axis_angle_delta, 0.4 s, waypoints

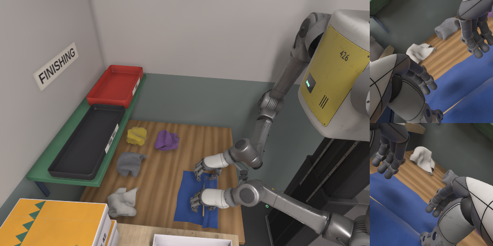R 412 11 62, 19 3 -98, 98 8 19, 37, tips 14 25 134, 25 77 135, 6 78 135, -11 78 132. L 419 145 62, 19 -3 -98, -98 10 -19, 37, tips 14 -23 134, 25 -77 135, 6 -77 135, -11 -78 131. Base. Camera 495 572 885, 3 -75 -66, -100 -8 4

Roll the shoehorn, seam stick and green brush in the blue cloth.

right position: 5.6 -1.9 -1.4; rotation: -0.13 0.93 -0.34 7.9; gripper: 3.5; thumb: 0.0 0.0 0.1; index: 0.0 0.0 0.0; middle: 0.0 -0.2 0.0; ring: 0.0 0.0 0.0
left position: 6.2 1.1 -1.4; rotation: 0.12 0.95 0.30 7.6; gripper: 3.3; thumb: 0.0 -0.1 0.0; index: 0.0 0.1 0.1; middle: 0.0 0.0 0.0; ring: 0.0 0.0 0.0
